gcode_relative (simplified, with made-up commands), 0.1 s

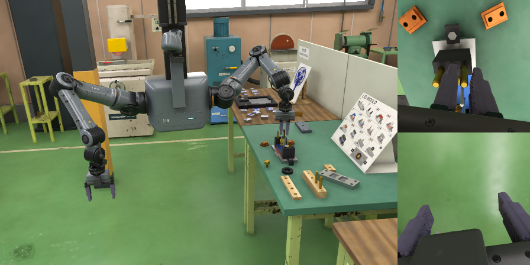R 363 -393 783, 0 0 -100, 0 -100 0, 94. L 148 539 921, 1 0 -100, 33 94 0, 20. Base. Camera 1716 -105 1574, -93 11 -36, 14 99 -4

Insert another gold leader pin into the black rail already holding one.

T2 G91 G1 X0.1 Y-0.1 Z9.4
